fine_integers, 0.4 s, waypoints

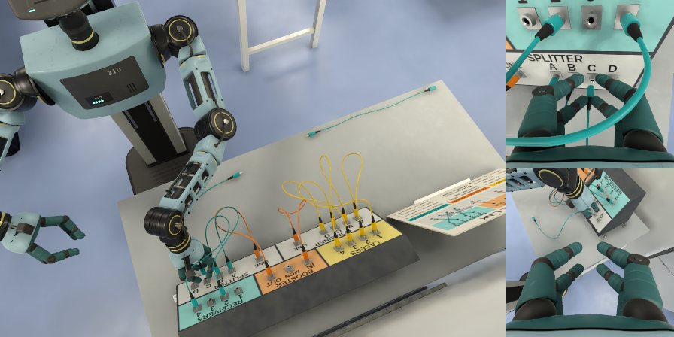R 521 -173 298, 35 61 -71, 87 -50 0, 19, tips 19 -17 131, 19 18 131, -19 18 131, -19 -18 131. L 657 57 111, 45 10 -89, 4 -100 -9, 14, tips 19 15 131, 19 -15 131, -19 -10 130, -19 9 129. Base. Camera 824 169 1075, -37 12 -92, 38 93 -3
52110,-17300,29767,-22444,-12956,-9311,1921,1857,-1749,13086,1857,1792,13110,-1857,1775,13068,-1857,-1750,13083,65740,5715,11136,-29609,-257,-7050,1416,1857,1522,13116,1857,-1514,13092,-1857,-986,12991,-1857,924,12877,0,0,0

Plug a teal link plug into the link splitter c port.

52048,-17304,29797,-22449,-12964,-9305,1916,1857,-1749,13084,1857,1790,13105,-1857,1734,13049,-1857,-1721,13047,66944,5690,10055,-29608,-255,-7076,1431,1857,1526,13119,1857,-1532,13098,-1907,-145,12605,-1857,-19,12442,12,9,3
